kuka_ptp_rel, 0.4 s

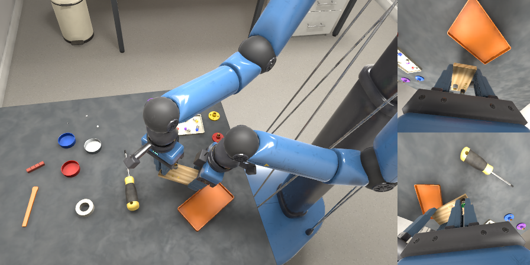R joints -35 29 70 0 -99 169, 509 90 112, 0 1 -100, 72 -69 -1, 10. L joints -14 -13 116 4 -82 -11, 420 118 90, 33 -15 -93, 42 91 1, 49. Torso joints 759. Camera 529 466 809, -15 -56 -81, -99 15 8

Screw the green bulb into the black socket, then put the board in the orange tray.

R: PTP_REL {A1 0.02, A2 0.10, A3 -0.12, A4 0.01, A5 -0.03, A6 0.46}
R: GRIP(17.7)
L: GRIP(38.8)
